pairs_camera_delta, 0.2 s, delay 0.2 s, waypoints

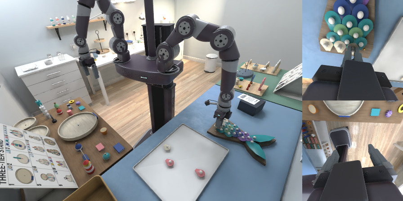R -402 -173 965, 8 81 58, -83 -27 49, 94. L 409 145 857, 8 81 58, -72 45 -53, 12. Base. Camera 1489, -8 -81 -58

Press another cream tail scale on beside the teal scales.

R: position x=-1 y=+0 z=+1 | L: position x=-1 y=+9 z=+7 rotation rx=+0.1 ry=-0.1 rz=+0.1 grip=-12 | base forward=+0 left=+0 turn_left=-0.1
